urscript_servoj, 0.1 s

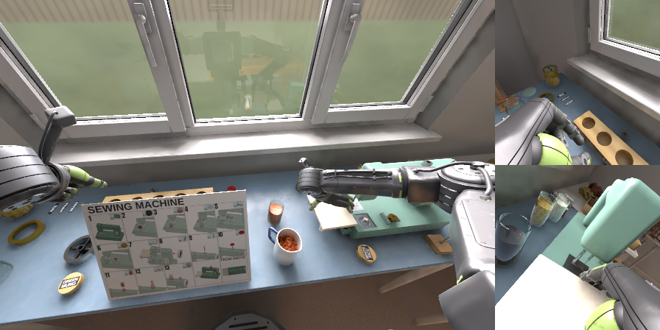R joints 83 49 -110 106 54 -105 153, 441 -355 87, 6 -13 -99, -1 -99 13, 96, tips 15 -20 119, 21 110 122, 4 109 124, -12 109 121, -28 101 104. L joints 79 72 -61 140 54 -110 133, 420 323 322, 48 -17 -86, -34 -94 0, 2, tips 15 -34 124, 16 -60 125, 7 -43 74, -10 -40 66, -21 -39 59. Torso joints 419. Base. Camera 106 -9 634, 73 -8 -68, -11 -99 0
servoj([1.4566, 0.8579, -1.9261, 1.8415, 0.9453, -1.8303, 2.6675]) # right
rq_move(0) # right
set_thumb([0.015, -0.020, 0.119]) # right
set_index([0.021, 0.110, 0.122]) # right
set_middle([0.004, 0.109, 0.124]) # right
set_ring([-0.012, 0.109, 0.121]) # right
set_little([-0.028, 0.101, 0.104]) # right
servoj([1.3796, 1.2645, -1.0608, 2.4360, 0.9374, -1.9199, 2.3216]) # left
rq_move(249) # left
set_thumb([0.015, -0.034, 0.124]) # left
set_index([0.016, -0.060, 0.125]) # left
set_middle([0.007, -0.043, 0.074]) # left
set_ring([-0.010, -0.040, 0.066]) # left
set_little([-0.021, -0.039, 0.059]) # left
set_torso([0.419])
set_base([0.000, 0.000, 0.0000])

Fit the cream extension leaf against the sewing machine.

servoj([1.4552, 0.8641, -1.9260, 1.8461, 0.9408, -1.8247, 2.6688]) # right
set_thumb([0.012, 0.001, 0.123]) # right
set_index([0.020, 0.091, 0.128]) # right
set_middle([0.005, 0.101, 0.125]) # right
set_ring([-0.012, 0.101, 0.123]) # right
servoj([1.3793, 1.2647, -1.0611, 2.4351, 0.9369, -1.9188, 2.3211]) # left
set_thumb([0.016, -0.034, 0.124]) # left
set_index([0.016, -0.061, 0.125]) # left
set_middle([0.007, -0.043, 0.073]) # left
set_base([0.000, 0.000, 0.0003])
